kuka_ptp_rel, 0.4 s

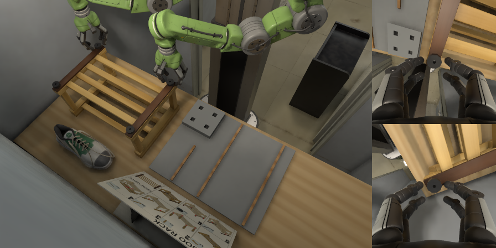R joints 46 -27 82 58 120 148 95, 345 -470 215, 0 0 -100, 93 -36 0, 41, tips 18 -28 147, 18 28 146, -18 28 146, -18 -27 147. L joints -48 -28 81 62 117 151 -89, 327 -78 215, 1 1 -100, 26 -97 -1, 40, tips 19 28 147, 18 -28 147, -18 -28 147, -18 28 147. Torso joints 832. Base. Camera 822 372 1024, -38 -31 -87, -57 82 -4

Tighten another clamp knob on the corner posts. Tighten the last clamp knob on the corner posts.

R: PTP_REL {A1 -1.55, A2 2.94, A3 -0.80, A4 -1.70, A5 -1.00, A6 1.55, A7 -48.63}
R: GRIP(41.2)
L: PTP_REL {A1 0.41, A2 3.72, A3 -0.13, A4 -3.80, A5 0.57, A6 -0.21, A7 48.57}
L: GRIP(41.2)
SET_torso({t1 -3.7})
